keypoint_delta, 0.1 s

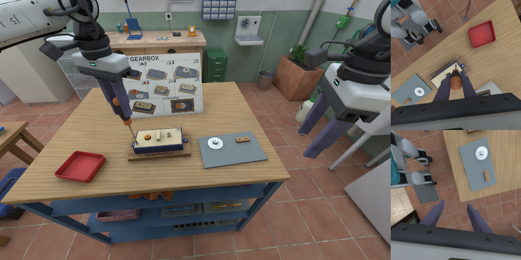R 282 280 248, 0 100 0, 31 0 95, 71. L -227 284 374, 0 100 0, -93 0 36, 29. Camera 1370, 0 70 71, 100 0 0

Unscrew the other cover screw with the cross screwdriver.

R500500501 L500503500525500480475500520
